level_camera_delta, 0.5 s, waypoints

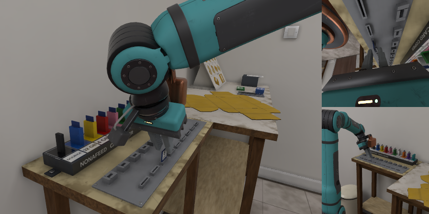R 15 211 405, 22 86 45, -90 0 43, 16. Camera 258, 1 29 96, 100 -4 0

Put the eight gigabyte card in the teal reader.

R500507500
